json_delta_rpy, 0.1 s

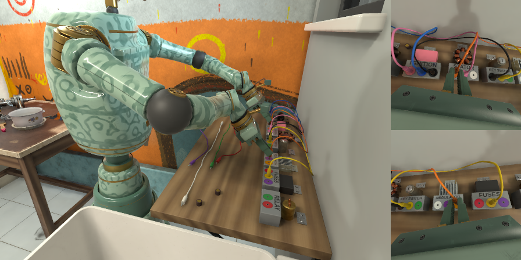R 587 -135 71, 67 -3 -74, -4 -100 0, 10. L 647 157 76, 64 -21 -74, -32 -95 0, 9. Base. Camera 415 -810 433, -9 91 -40, 100 10 0

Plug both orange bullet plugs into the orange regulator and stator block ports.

{"right": {"position": {"x": -0.1, "y": -0.1, "z": -0.3}, "grip": 0.00}, "left": {"position": {"x": 0.3, "y": -0.1, "z": -0.6}, "grip": 0.00}}
